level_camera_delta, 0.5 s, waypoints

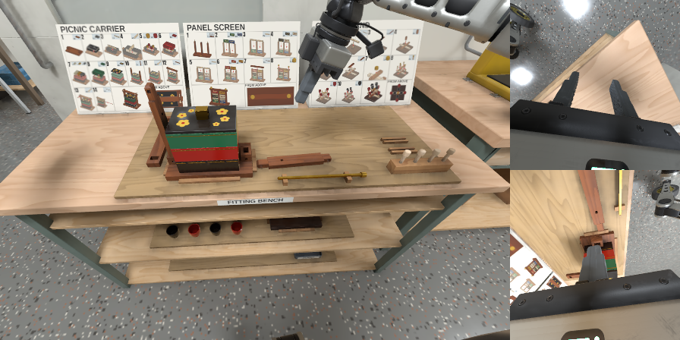R 104 230 450, -31 95 2, 9 5 -99, 0. L -565 314 305, 0 100 0, -64 0 76, 52. Base. Head -10 46. Camera 447, 0 72 69, 100 0 0

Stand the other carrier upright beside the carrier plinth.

R505572500501498465501 L500500500 B500500500 E500500
